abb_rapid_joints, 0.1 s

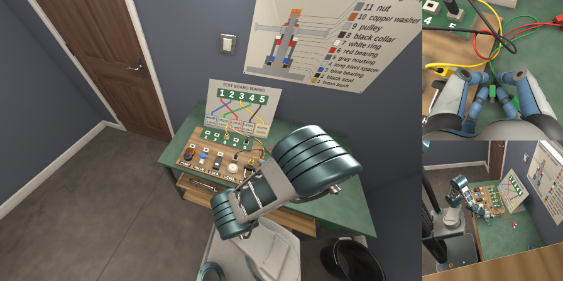R joints -71 124 17 141 -31 9 72, 425 31 27, 50 18 -85, -33 -86 -38, 29, tips 0 -24 157, 24 0 158, 0 24 158, -24 0 158. Torso joints 560. Base. Head 20 52. Camera 11 188 705, 58 21 -79, 33 -94 0
MoveAbsJ [-71.0,123.5,17.2,141.3,-30.8,9.0,71.7], vmax, fine, tool0;
g_MoveTo 29.2;
Set_thumb [0.0,-24.3,157.4];
Set_index [23.8,0.0,157.5];
Set_middle [0.0,23.8,157.5];
Set_ring [-24.0,0.0,157.6];
Set_torso [560.5];
Set_base [0.0,0.0,0.0];
Set_head [19.5,52.1];

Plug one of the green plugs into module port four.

MoveAbsJ [-71.0,123.7,17.4,141.4,-30.9,8.8,71.5], vmax, fine, tool0;
g_MoveTo 20.9;
Set_thumb [0.0,-19.4,157.4];
Set_index [18.8,0.0,157.5];
Set_middle [0.0,18.8,157.5];
Set_ring [-19.1,0.0,157.6];
